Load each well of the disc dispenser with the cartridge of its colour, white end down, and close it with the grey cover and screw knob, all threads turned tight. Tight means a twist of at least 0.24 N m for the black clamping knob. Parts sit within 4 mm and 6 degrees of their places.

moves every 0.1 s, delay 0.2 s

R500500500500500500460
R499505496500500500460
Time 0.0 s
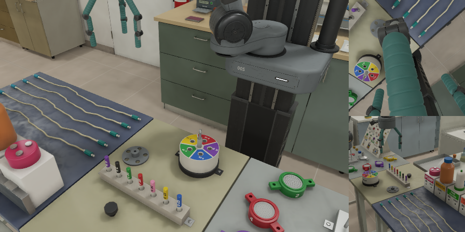C536 R460571441500600501418499557128e519493444

R498512489499500500460
R496523479499499500460
R494532472500499500460
R493538466500499500460
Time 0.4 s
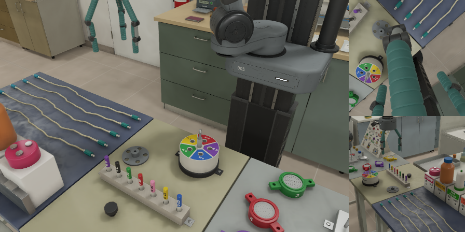C536 R459575438500600500418500557109e518493443

R493540464500498500460
R493540464500498501460
R492540464500498501460
R492540463499498501460
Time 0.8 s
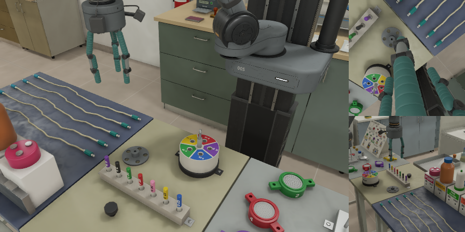C536 R456591423501600501416500555073e511498436

R492541463499499501466
R493541464499499501500
R493542466500498501500
R493543469500498501500
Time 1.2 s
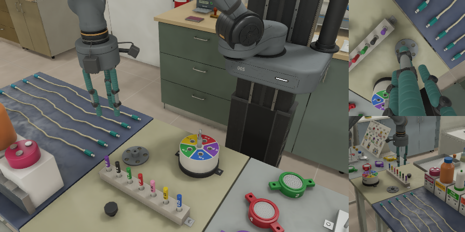C536 R452612406501600500415500553032e500509422

R494543474499498501500
R496536482
R497526490
R498515496
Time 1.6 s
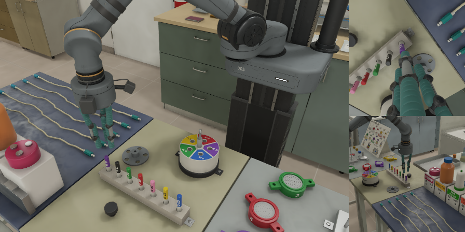C536 R450630394501600501414500551026e493521413

hold
hold
hold
R500501500
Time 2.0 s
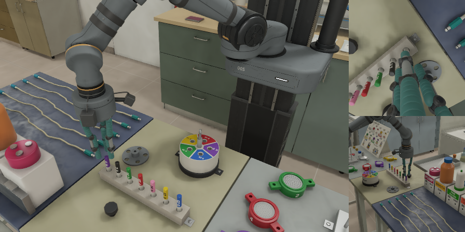C536 R449634393500600500414500551026e491523412

R499506501
R499511502
R498516501
R499519501
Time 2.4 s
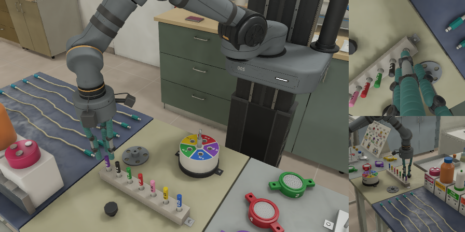C536 R449636394500600500414500551026e490525412

R500516500
R500511500
R500505500
R500501500
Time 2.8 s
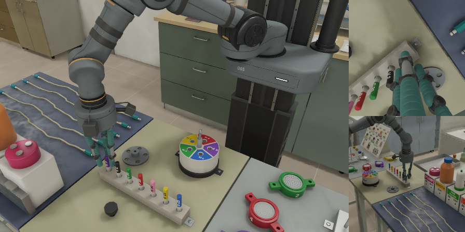C536 R449643394500600500414500551026e488529411

hold
R500500500500500500483
hold
hold
hold
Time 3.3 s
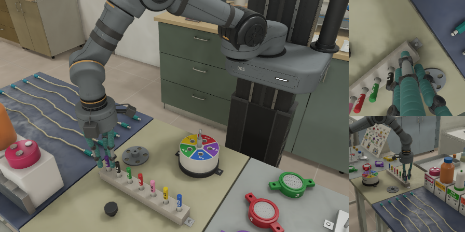C536 R449643394500600500414500551022e488529411

R500500500500500500495
hold
R500498500
R500491500500500500504
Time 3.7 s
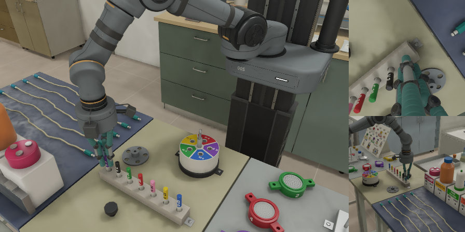C536 R449643394500600500414500551011e488529411

R501481500
R502472500
R505466501
R515463503500499500500
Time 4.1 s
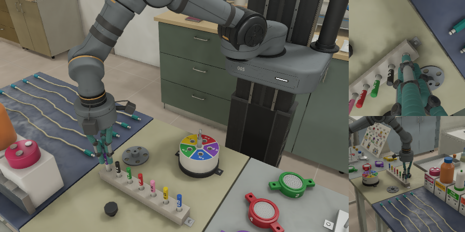C536 R449639394500600500414500551011e490526412

R528464505
R538469506501499499500
R545474507501499499500
R548480508501499499500
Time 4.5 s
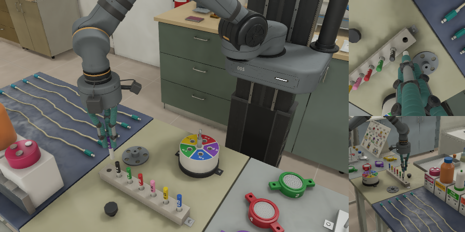C536 R458622395499600499413499550011e503510415

R549483509501499499500
R549483509501498499500
R549483508
R549484508501499498500
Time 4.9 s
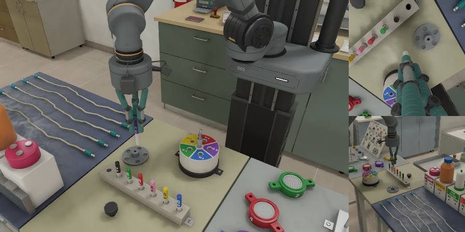C536 R478613399498600499412499548011e521498419

R549485508501499498500
R549485509e548489511
R550485509501499499500e549491512
R550491508501498499500e547494511
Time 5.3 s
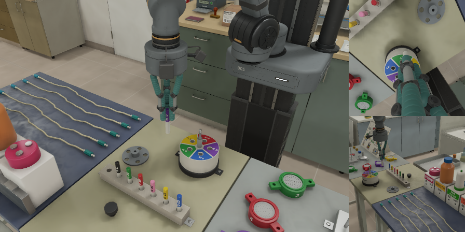C536 R497606401499600499412499547011e536493423

R548499508e542497506
R538512506501499499500e527500497
R527524504e510502485
R516534503e493506478
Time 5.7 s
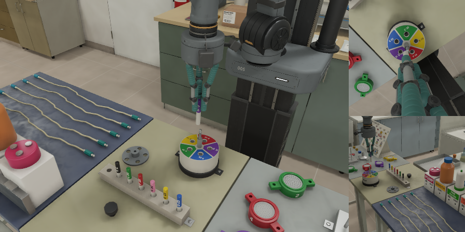C536 R520603405499600499411499545011e559490427

R508540502500499500500e479511477
R502534501e477513483
R500523500e485511490
R500512500e494507495
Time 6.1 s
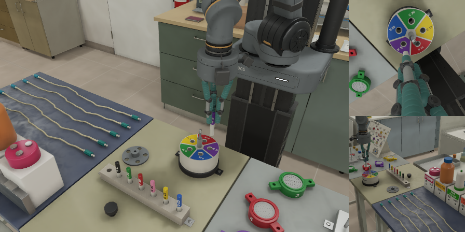C536 R527619406501600500410501544011e552494418

hold
hold
hold
R497503498
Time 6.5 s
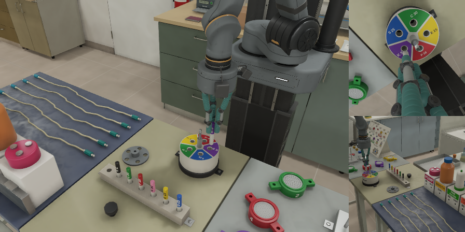C536 R527623406500600500410500544011e550496417

R495507496
R496509497
R499509499e495507497
R501509500e498508498
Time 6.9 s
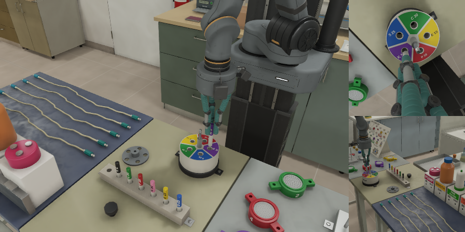C536 R526625406500600500410500543011e548497416

R501510500e496508497
R500516500e493512496
R499523500501500500500e488518493
R499524499e489519493
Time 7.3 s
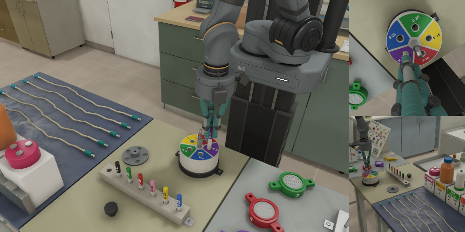C536 R526628406500600499410500544012e547501414

R500517499
R500508500
R499504500
Re500502500
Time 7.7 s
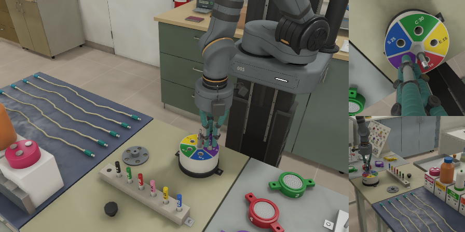C536 R526636405500600500410500544011e543506412

hold
hold
R499499500500500500515
R499500500500500500500
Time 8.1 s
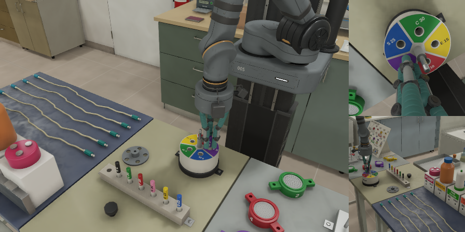C536 R526637405500600500410500544011e542507412

R499500500
hold
hold
hold
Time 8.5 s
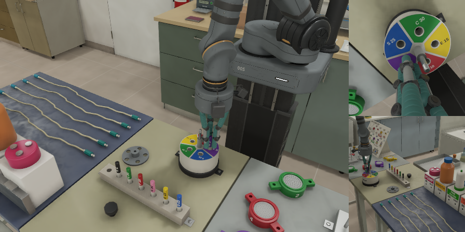C536 R526637405500600500410500544011e542507412

hold
hold
R501498500
R501490500
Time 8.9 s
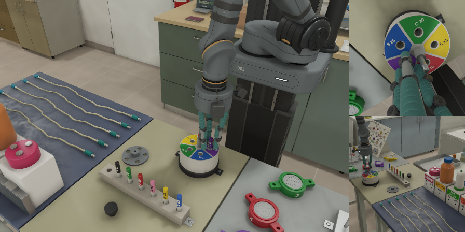C536 R525637405500600500410500544026e542507412

R500480500e519489507
R499469499e528483512
R496461498e528481513
R486459494e520482509
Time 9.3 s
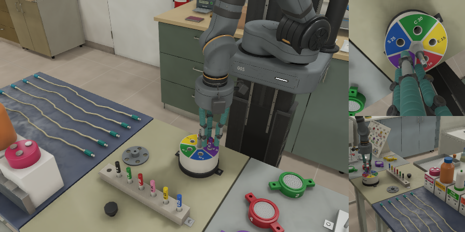C536 R525631405500600500410500544026e550502415

R474463489e505488503
R461474484500501499500
R454485481
R450495480
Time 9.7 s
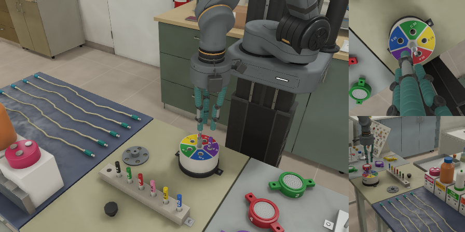C536 R517614402499600500410499544026e553497417

R449501479
R450503479
R450504479499501501500
R450508480
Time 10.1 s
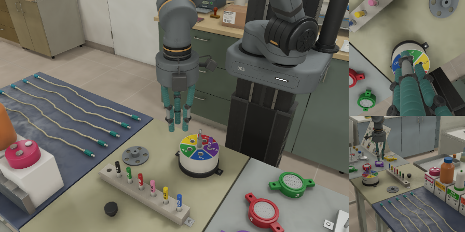C536 R496612394501600501411500545026e536503411

R452513481
R457524483
R465535485499501501500
R478541491
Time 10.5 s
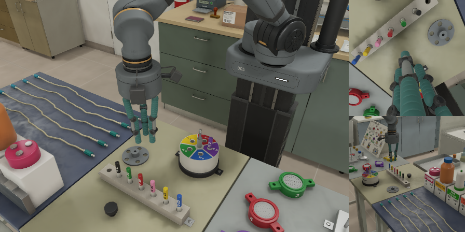C536 R477615386501600501411500546026e523511407

R489542496
R496537499
R500530499
R501524500e498516497
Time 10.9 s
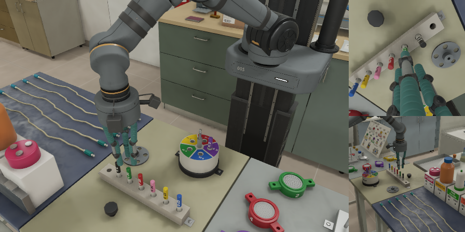C536 R467631382501600501411500546026e510524402

R500519500
R500510500
hold
hold
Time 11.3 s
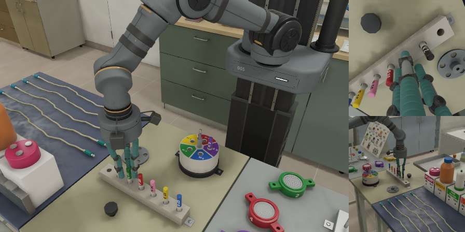C536 R467643382500600500411500546026e507531401

hold
R500500500500500500482
R500501500
hold
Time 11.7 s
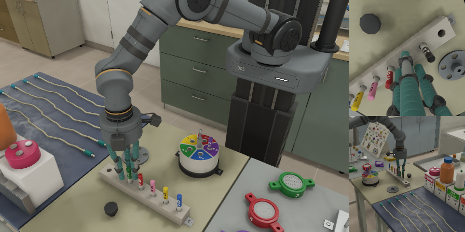C536 R467643382500600500411500546026e508531401

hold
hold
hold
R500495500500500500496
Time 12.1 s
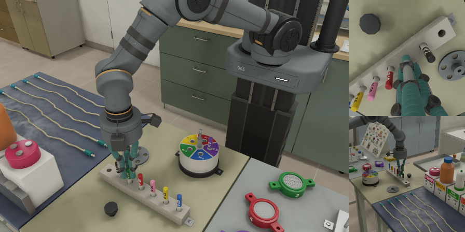C536 R467643382500600500411500546011e508531401

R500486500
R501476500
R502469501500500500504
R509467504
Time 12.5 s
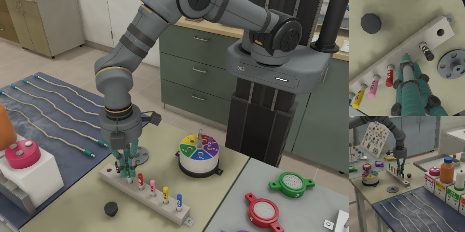C536 R467639382500600500411500546012e509527402

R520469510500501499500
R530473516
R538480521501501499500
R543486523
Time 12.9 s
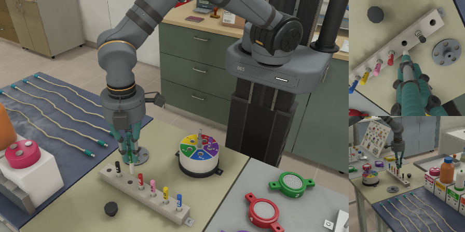C536 R471627384499600499412500547011e515519404

R545491523501501499500
R545495524
R546497525501501499500
R542500523
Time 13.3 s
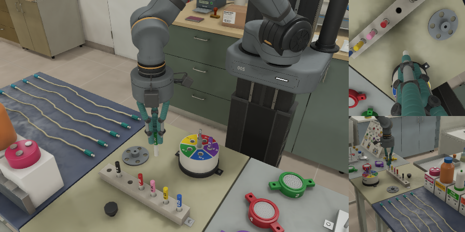C536 R491619395499600499412500548011e534505412

R536504519
R526509513501501499500e514499505
R513512507
R504510503
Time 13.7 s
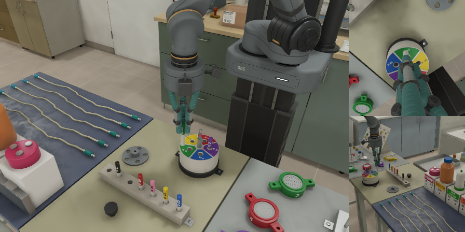C536 R507620403499600499413500548011e543501416

R500505501
hold
hold
hold
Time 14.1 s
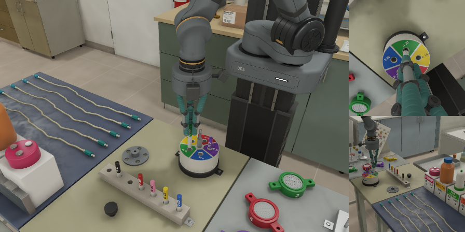C536 R510623405500600500413500549011e543502416

R500505500
R500511501
R501513501
R501512500
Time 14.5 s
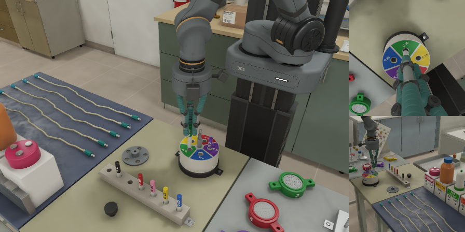C536 R510624405500600500413500549011e543503416

R500514500
R500517500
R500517500
R500514500
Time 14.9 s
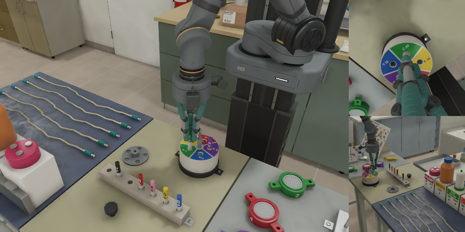C536 R510631405500600500413500549011e538507414

R500509500
R500504500
R500502500
hold
